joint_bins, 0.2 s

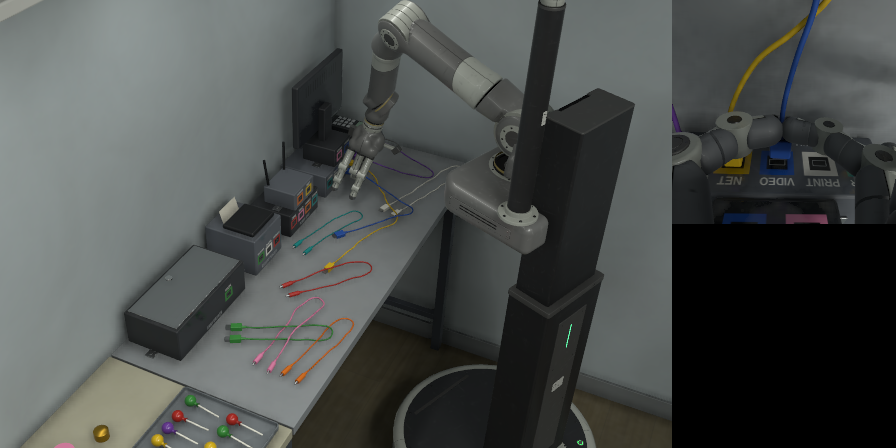R joints -12 62 -25 96 -102 -34 14, 661 -41 40, 19 11 -98, -39 92 2, 0, tips 0 -13 158, 30 103 173, 0 8 161, -30 102 173. Torso joints 897. Base. Camera -971 1521 1523, 60 -54 -60, -66 -75 1

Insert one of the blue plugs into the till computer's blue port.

127 126 130 133 134 140 116 0 128 128 128 128 129 127 128 128 128 128 129 127 128 128 128 128
